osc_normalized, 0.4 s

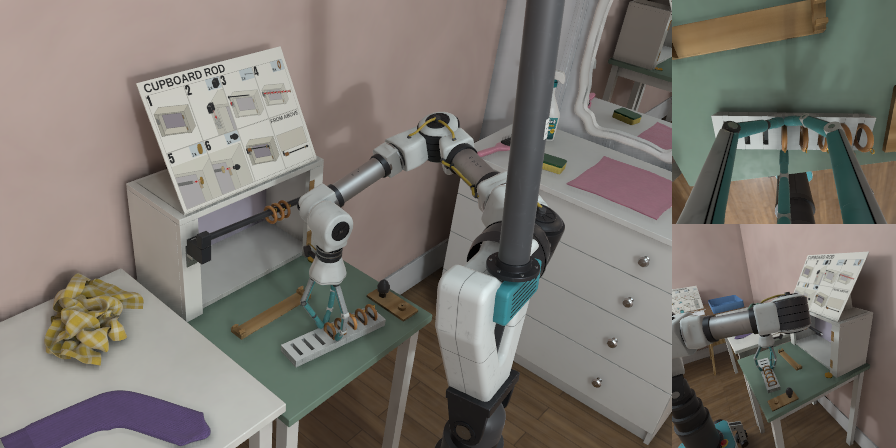R 446 -71 36, -1 0 -100, -70 -71 1, 30, tips 0 -6 200, 6 2 201, -44 26 199. Base. Camera -282 939 1133, 49 -68 -54, -79 -61 7

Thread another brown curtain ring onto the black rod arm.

[0.000, 0.000, 0.000, 0.000, 0.000, 0.000, 0.81, 0.000, -0.018, -0.005, 0.005, 0.025, -0.008, 0.016, -0.010, -0.006, 0.000, 0.000, 0.000]
